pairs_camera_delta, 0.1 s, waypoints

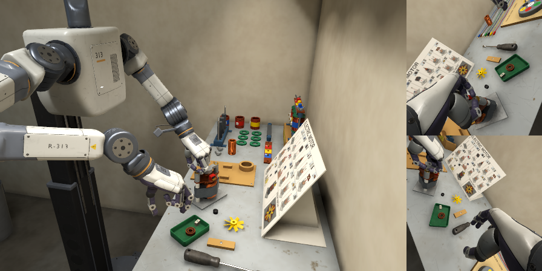R -89 186 710, -1 93 37, 96 -9 26, 54, tips 15 12 124, 24 82 126, 6 81 126, -10 40 66, -21 39 59. L -19 131 993, 6 89 44, -75 -26 61, 1, tips 18 -34 106, 19 -56 108, 6 -44 71, -10 -40 63, -21 -39 56. Base. Camera 644, -1 -92 -39

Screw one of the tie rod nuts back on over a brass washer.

R: position x=+0 y=+0 z=-1 grip=+1 thumb thumb_x=+0 thumb_y=+0 thumb_z=+0 index index_x=+0 index_y=+1 index_z=+0 middle middle_x=+0 middle_y=+1 middle_z=+0 little little_x=+0 little_y=+0 little_z=-1 | L: position x=-1 y=+0 z=+1 rotation rx=+0.0 ry=+15.9 rz=+6.8 grip=-1 thumb thumb_x=+0 thumb_y=-5 thumb_z=-2 index index_x=+1 index_y=+5 index_z=-2 middle middle_x=+0 middle_y=+0 middle_z=-2 ring ring_x=+0 ring_y=+0 ring_z=-2 little little_x=+1 little_y=-1 little_z=-1 | base forward=+0 left=+0 turn_left=+0.0
